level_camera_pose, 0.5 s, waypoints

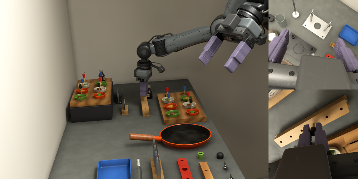R 1 600 1831, -9 100 3, 31 0 95, 12. L 187 253 976, -63 71 -32, -44 0 90, 94. Base. Camera 673, -2 30 95, 100 7 0
R500650708491600503531500595012 L547563494437571468456500590094 B500500500

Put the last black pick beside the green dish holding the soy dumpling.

R502639706491599503531500595009
